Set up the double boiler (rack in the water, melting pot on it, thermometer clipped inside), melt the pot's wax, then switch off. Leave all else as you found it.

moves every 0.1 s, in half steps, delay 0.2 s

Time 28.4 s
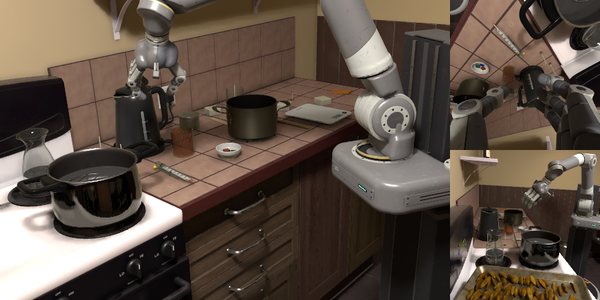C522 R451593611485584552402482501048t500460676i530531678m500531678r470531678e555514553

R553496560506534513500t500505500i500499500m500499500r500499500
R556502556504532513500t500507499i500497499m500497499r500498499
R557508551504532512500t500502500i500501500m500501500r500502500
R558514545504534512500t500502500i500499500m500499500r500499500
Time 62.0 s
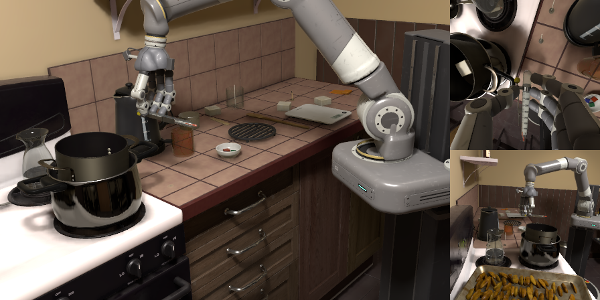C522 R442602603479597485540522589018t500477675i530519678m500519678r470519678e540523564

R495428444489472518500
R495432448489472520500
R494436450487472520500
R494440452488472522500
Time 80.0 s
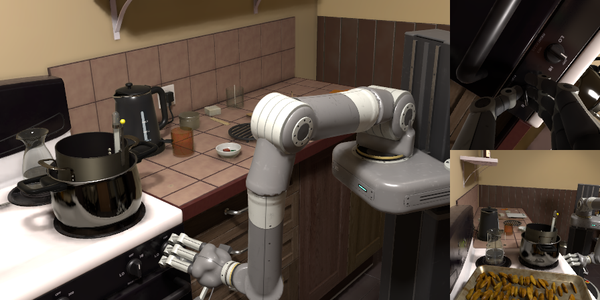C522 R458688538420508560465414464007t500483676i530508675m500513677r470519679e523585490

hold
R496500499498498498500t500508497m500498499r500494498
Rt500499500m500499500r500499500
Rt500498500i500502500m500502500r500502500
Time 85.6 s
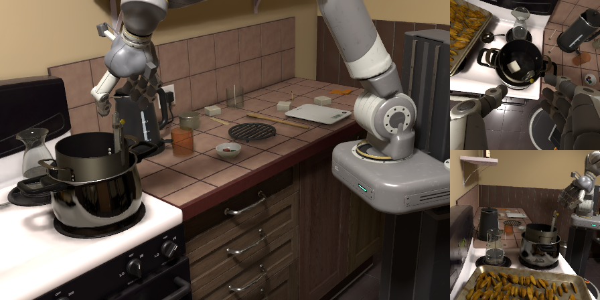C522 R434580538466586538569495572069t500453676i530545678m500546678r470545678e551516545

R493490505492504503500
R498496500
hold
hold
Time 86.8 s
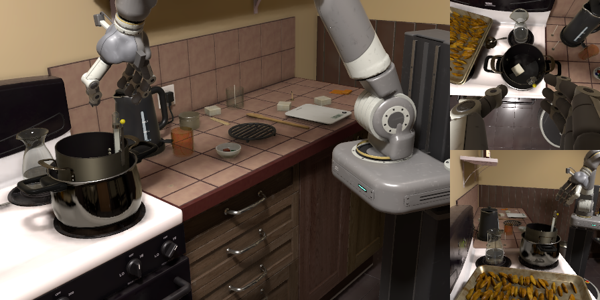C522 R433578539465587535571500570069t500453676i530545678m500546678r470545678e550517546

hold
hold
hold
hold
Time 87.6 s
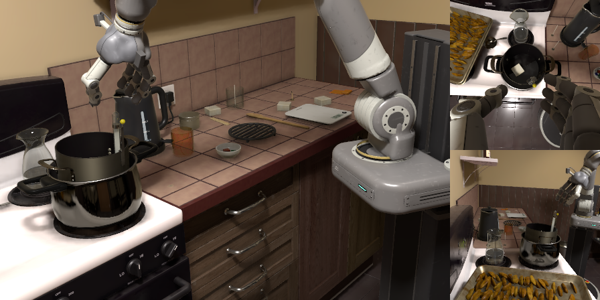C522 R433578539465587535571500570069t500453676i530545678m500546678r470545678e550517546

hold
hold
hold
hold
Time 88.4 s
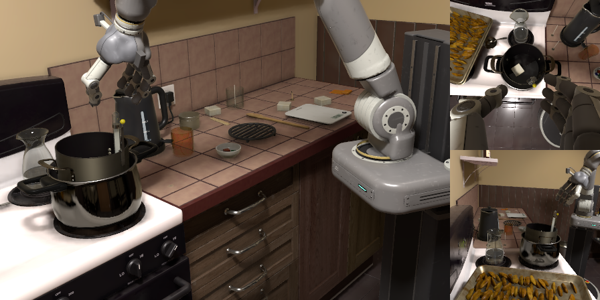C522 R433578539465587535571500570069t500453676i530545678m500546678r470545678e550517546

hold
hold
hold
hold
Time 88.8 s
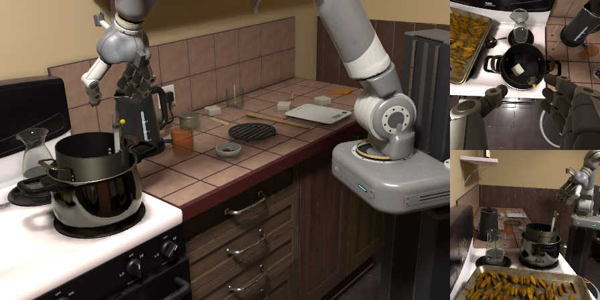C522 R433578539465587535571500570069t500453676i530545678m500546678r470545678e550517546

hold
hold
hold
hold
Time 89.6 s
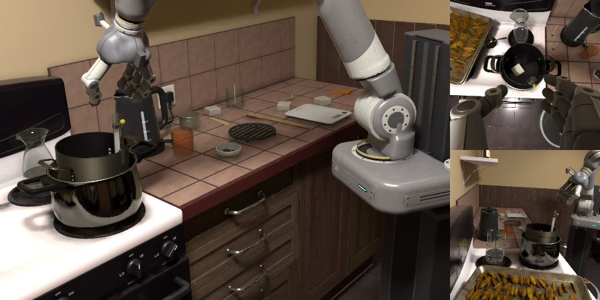C522 R433578539465587535571500570069t500453676i530545678m500546678r470545678e550517546

hold
hold
hold
hold
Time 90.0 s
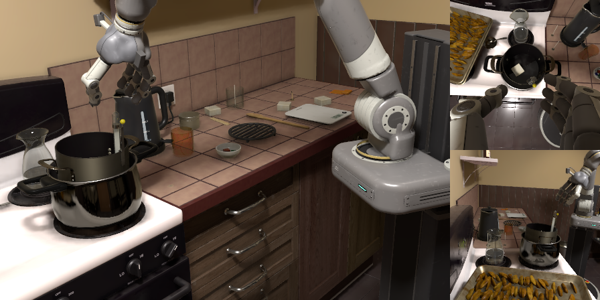C522 R433578539465587535571500570069t500453676i530545678m500546678r470545678e550517546

hold
hold
hold
hold
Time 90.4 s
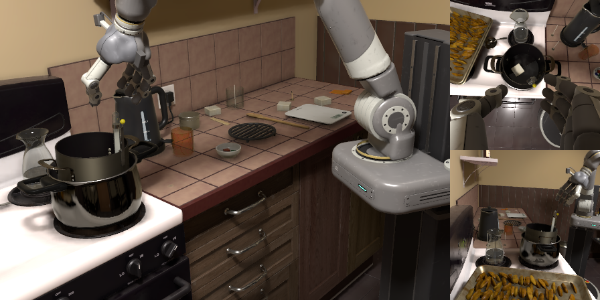C522 R433578539465587535571500570069t500453676i530545678m500546678r470545678e550517546

hold
hold
hold
hold
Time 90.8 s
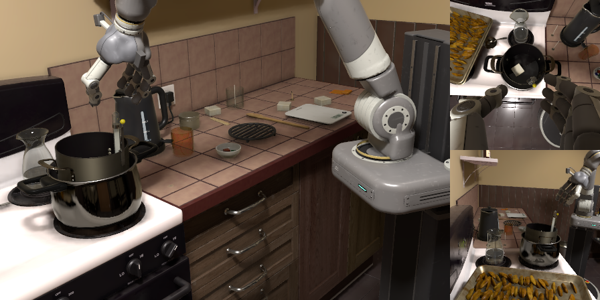C522 R433578539465587535571500570069t500453676i530545678m500546678r470545678e550517546

hold
hold
hold
hold
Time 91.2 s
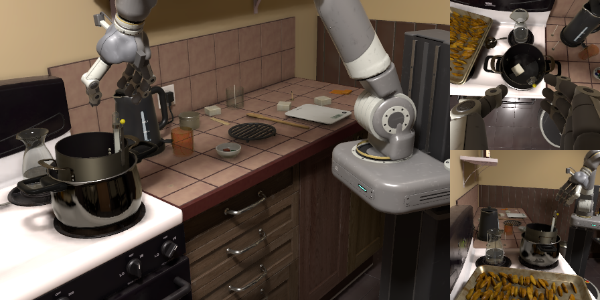C522 R433578539465587535571500570069t500453676i530545678m500546678r470545678e550517546

hold
hold
hold
hold
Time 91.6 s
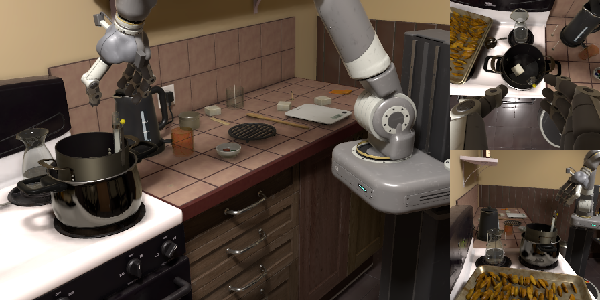C522 R433578539465587535571500570069t500453676i530545678m500546678r470545678e550517546

hold
hold
hold
hold
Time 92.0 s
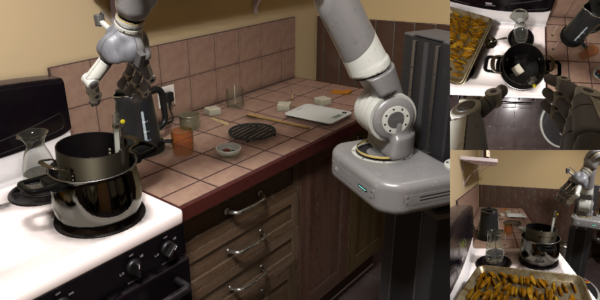C522 R433578539465587535571500570069t500453676i530545678m500546678r470545678e550517546

hold
hold
hold
hold
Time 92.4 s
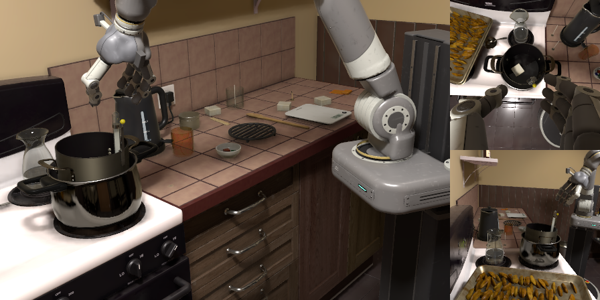C522 R433578539465587535571500570069t500453676i530545678m500546678r470545678e550517546

hold
hold
hold
hold
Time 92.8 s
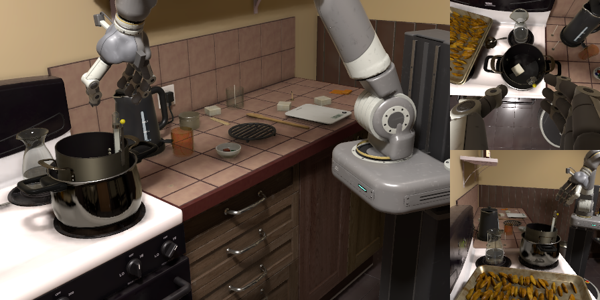C522 R433578539465587535571500570069t500453676i530545678m500546678r470545678e550517546

hold
hold
hold
hold
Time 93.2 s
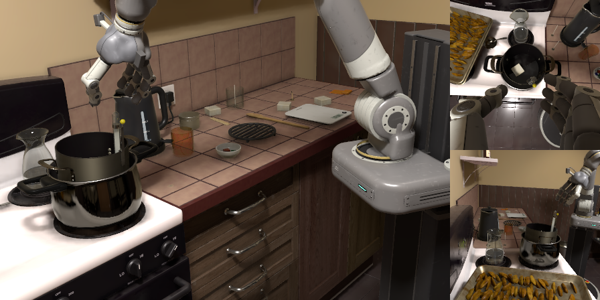C522 R433578539465587535571500570069t500453676i530545678m500546678r470545678e550517546

hold
hold
hold
hold
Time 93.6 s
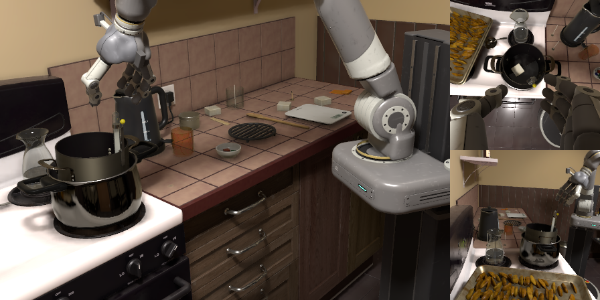C522 R433578539465587535571500570069t500453676i530545678m500546678r470545678e550517546

hold
hold
hold
hold
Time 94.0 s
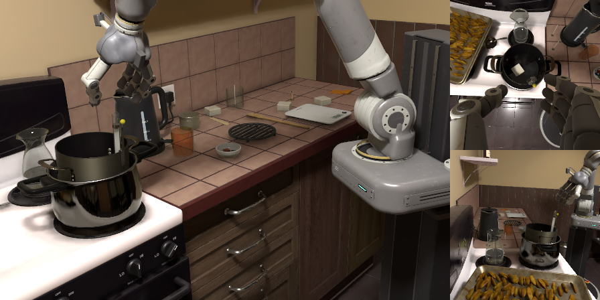C522 R433578539465587535571500570069t500453676i530545678m500546678r470545678e550517546

hold
hold
hold
hold
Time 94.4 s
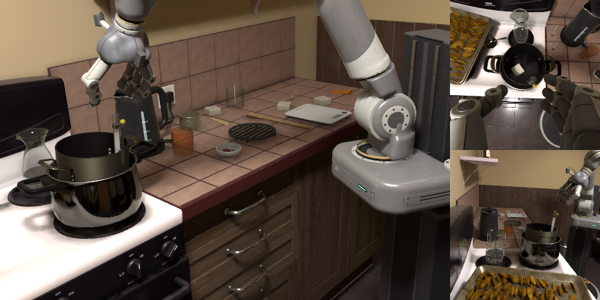C522 R433578539465587535571500570069t500453676i530545678m500546678r470545678e550517546

hold
hold
hold
hold
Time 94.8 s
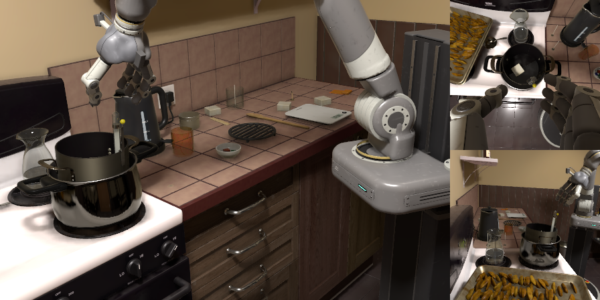C522 R433578539465587535571500570069t500453676i530545678m500546678r470545678e550517546

hold
hold
hold
hold
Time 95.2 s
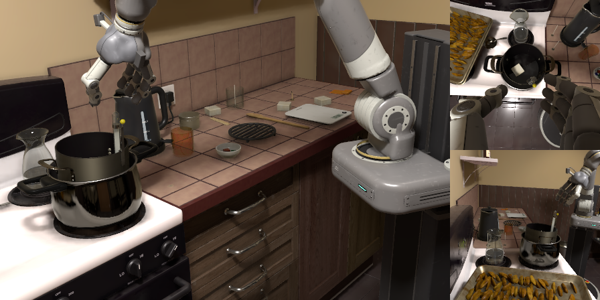C522 R433578539465587535571500570069t500453676i530545678m500546678r470545678e550517546

hold
hold
hold
hold
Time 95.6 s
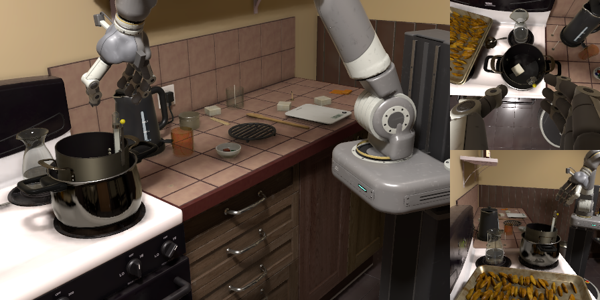C522 R433578539465587535571500570069t500453676i530545678m500546678r470545678e550517546

hold
hold
hold
hold
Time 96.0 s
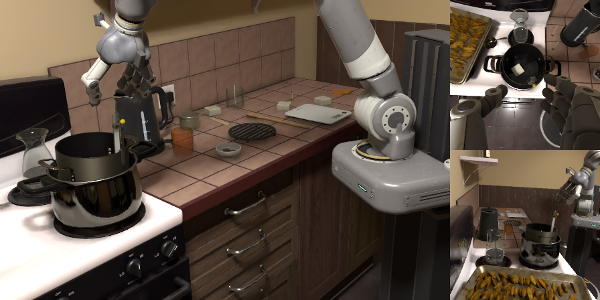C522 R433578539465587535571500570069t500453676i530545678m500546678r470545678e550517546

hold
hold
hold
hold
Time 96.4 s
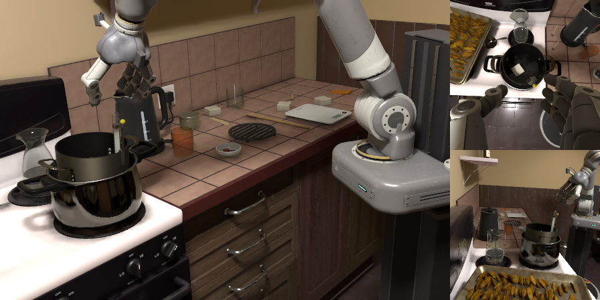C522 R433578539465587535571500570069t500453676i530545678m500546678r470545678e550517546

hold
hold
hold
hold
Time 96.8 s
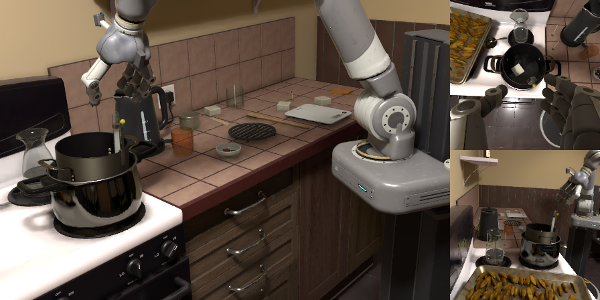C522 R433578539465587535571500570069t500453676i530545678m500546678r470545678e550517546

hold
hold
hold
hold
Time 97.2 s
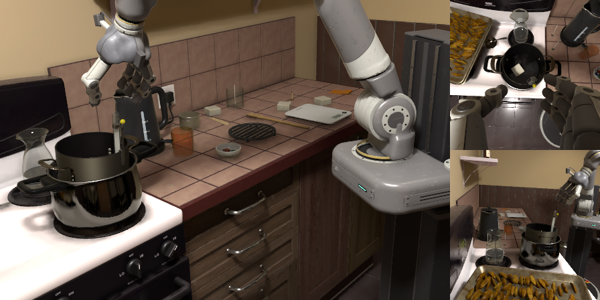C522 R433578539465587535571500570069t500453676i530545678m500546678r470545678e550517546

hold
hold
hold
hold
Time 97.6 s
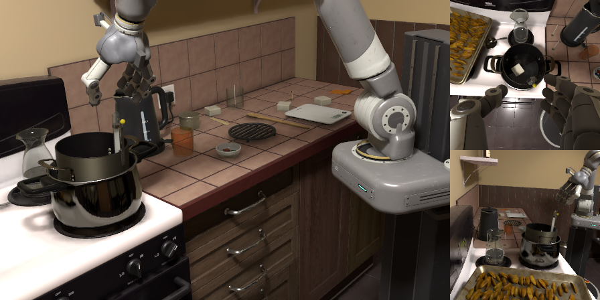C522 R433578539465587535571500570069t500453676i530545678m500546678r470545678e550517546

hold
hold
hold
hold
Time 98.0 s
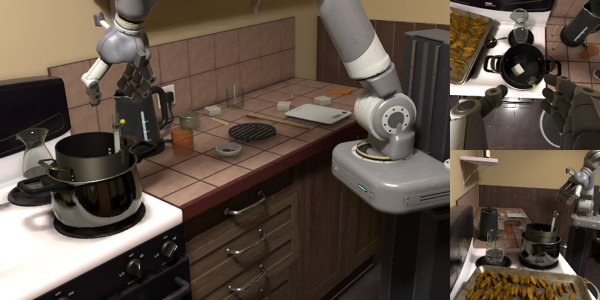C522 R433578539465587535571500570069t500453676i530545678m500546678r470545678e550517546

hold
hold
hold
hold
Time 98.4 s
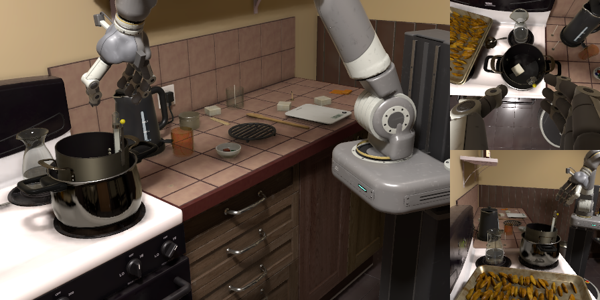C522 R433578539465587535571500570069t500453676i530545678m500546678r470545678e550517546

hold
hold
hold
hold
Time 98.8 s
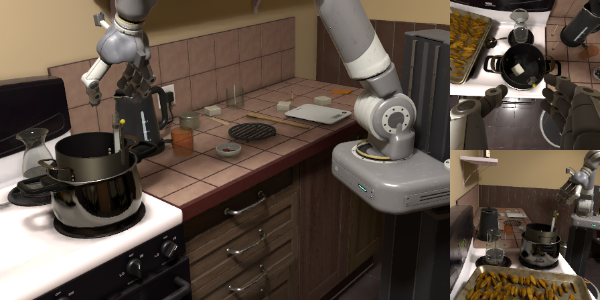C522 R433578539465587535571500570069t500453676i530545678m500546678r470545678e550517546

hold
hold
hold
hold
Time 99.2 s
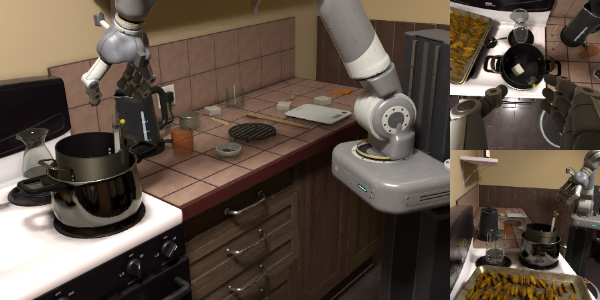C522 R433578539465587535571500570069t500453676i530545678m500546678r470545678e550517546

hold
hold
hold
hold
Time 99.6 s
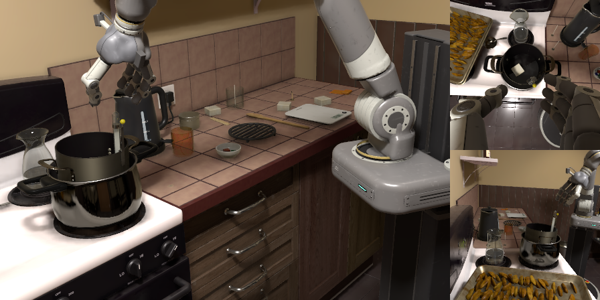C522 R433578539465587535571500570069t500453676i530545678m500546678r470545678e550517546

hold
hold
hold
hold
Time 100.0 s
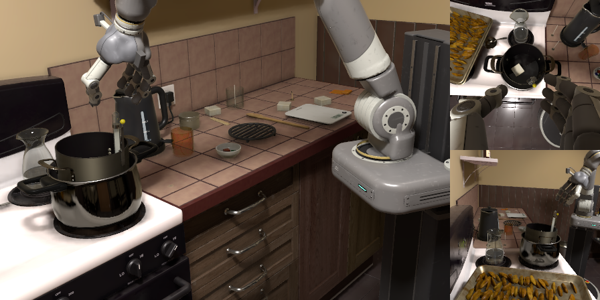C522 R433578539465587535571500570069t500453676i530545678m500546678r470545678e550517546

hold
hold
hold
hold
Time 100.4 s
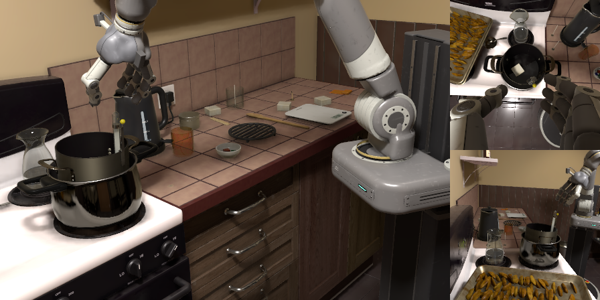C522 R433578539465587535571500570069t500453676i530545678m500546678r470545678e550517546

hold
hold
hold
hold
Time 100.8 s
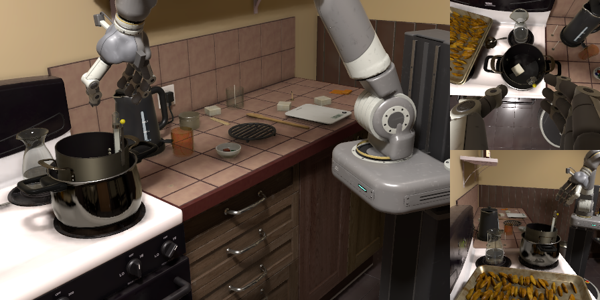C522 R433578539465587535571500570069t500453676i530545678m500546678r470545678e550517546

hold
hold
hold
hold
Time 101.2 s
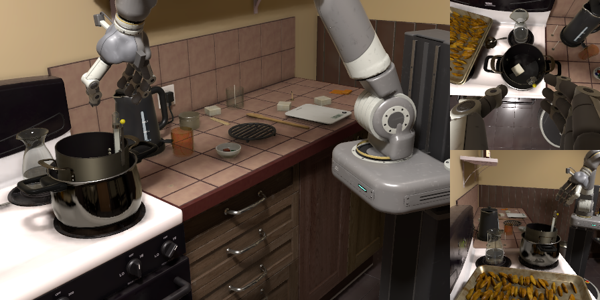C522 R433578539465587535571500570069t500453676i530545678m500546678r470545678e550517546

hold
hold
hold
hold
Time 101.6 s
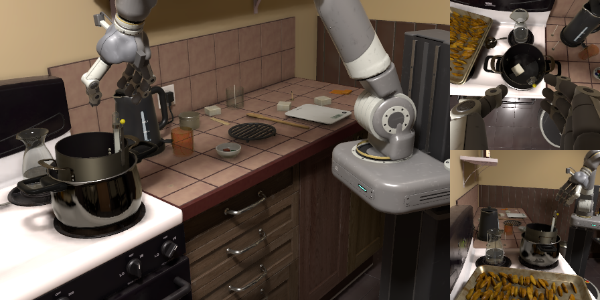C522 R433578539465587535571500570069t500453676i530545678m500546678r470545678e550517546

hold
hold
hold
hold
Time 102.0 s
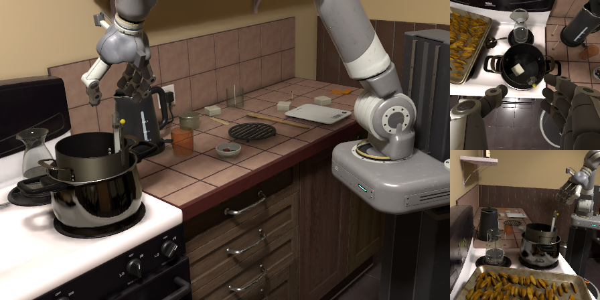C522 R433578539465587535571500570069t500453676i530545678m500546678r470545678e550517546

hold
hold
hold
hold
